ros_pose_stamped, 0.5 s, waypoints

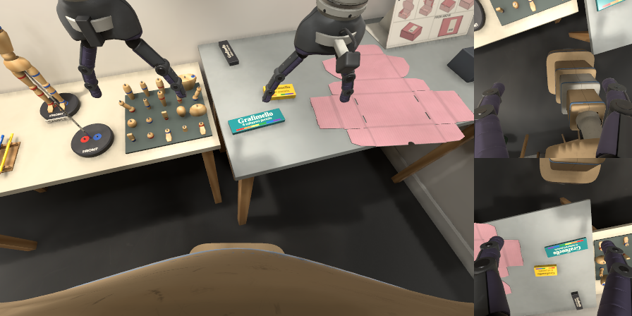R 388 -127 275, 0 0 -100, 0 100 0, 126, tips 0 -74 146, 0 74 147. L 371 176 302, 0 0 -100, 0 -100 0, 126, tips 0 75 146, 0 -74 147. Base. Head 0 60. Camera 87 5 564, 50 0 -87, 0 -100 0
right_pose: {position: {x: 0.3883, y: -0.1265, z: 0.2754}, orientation: {x: 0.000, y: -1.000, z: 0.002, w: 0.001}}
right_gripper: {position: 0.1261}
right_thumb: {thumb_x: 0.0000, thumb_y: -0.0744, thumb_z: 0.1461}
right_index: {index_x: 0.0000, index_y: 0.0736, index_z: 0.1467}
left_pose: {position: {x: 0.3713, y: 0.1762, z: 0.3022}, orientation: {x: 1.000, y: 0.001, z: -0.001, w: 0.002}}
left_gripper: {position: 0.1261}
left_thumb: {thumb_x: 0.0000, thumb_y: 0.0745, thumb_z: 0.1460}
left_index: {index_x: 0.0000, index_y: -0.0740, index_z: 0.1466}
base: {forward: 0.0000, left: 0.0000, turn_left: 0.000}
head: {pan: 0.000, tilt: 1.046}

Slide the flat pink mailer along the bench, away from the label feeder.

right_pose: {position: {x: 0.3889, y: -0.1289, z: 0.2750}, orientation: {x: 0.000, y: -1.000, z: 0.001, w: 0.001}}
left_pose: {position: {x: 0.3718, y: 0.1737, z: 0.3025}, orientation: {x: 1.000, y: 0.000, z: -0.001, w: 0.001}}
base: {forward: 0.0066, left: -0.0780, turn_left: 0.032}
head: {pan: 0.000, tilt: 1.044}
